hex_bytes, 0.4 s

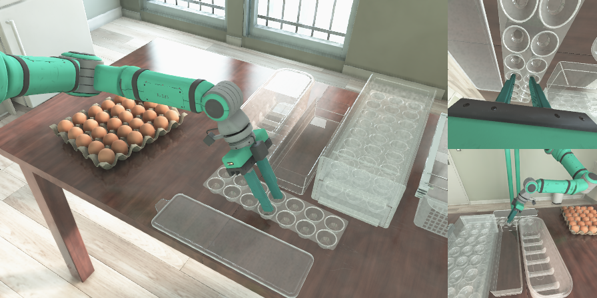R 119 690 617, 44 85 -30, 56 0 83, 38. Camera 726, 0 65 76, 100 0 0

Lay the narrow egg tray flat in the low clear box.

7FF7FF80B800800800FFF
